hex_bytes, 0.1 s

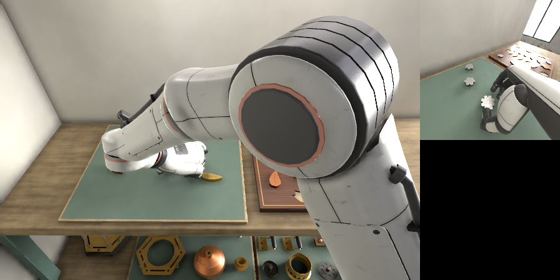R -110 574 566, -17 91 39, 91 0 40, 32, tips 22 29 160, 22 104 162, 9 62 106, -14 57 94, -30 56 84. Base. Camera 605, -2 65 76, 100 4 0

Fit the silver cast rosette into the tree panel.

800800800800800800C2F800800800800800800800800800800800800800800800800800800
